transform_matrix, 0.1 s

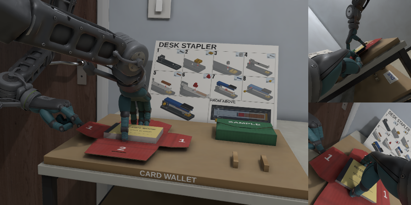R 277 -110 46, 0 0 -100, 17 99 1, 85, tips 15 -4 124, 21 96 125, 4 97 125, -12 97 122. L 100 -63 3, 49 -10 -87, -85 16 -50, 0, tips 33 -78 94, 28 -106 122, 5 -40 63, -10 -38 59. Base. Camera 362 -854 276, -4 98 -21, 100 5 4
right matrix: -0.986 0.169 0.002 0.277 0.169 0.986 0.005 -0.110 -0.001 0.005 -1.000 0.046; gripper: 0.085; thumb: 0.015 -0.004 0.124; index: 0.021 0.096 0.125; middle: 0.004 0.097 0.125; ring: -0.012 0.097 0.122
left matrix: -0.186 -0.852 0.490 0.100 -0.983 0.158 -0.098 -0.063 0.006 -0.500 -0.866 0.003; gripper: 0.000; thumb: 0.033 -0.078 0.094; index: 0.028 -0.106 0.122; middle: 0.005 -0.040 0.063; ring: -0.010 -0.038 0.059
base: 0.000 0.000 0.000

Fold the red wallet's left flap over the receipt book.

right matrix: -0.986 0.169 0.000 0.277 0.169 0.986 -0.001 -0.111 0.000 -0.001 -1.000 0.042; gripper: 0.070; thumb: 0.014 0.018 0.126; index: 0.021 0.085 0.127; middle: 0.004 0.091 0.125; ring: -0.012 0.094 0.122
left matrix: -0.185 -0.852 0.490 0.110 -0.983 0.158 -0.097 -0.064 0.006 -0.500 -0.866 0.020; thumb: 0.033 -0.079 0.094; index: 0.029 -0.109 0.122
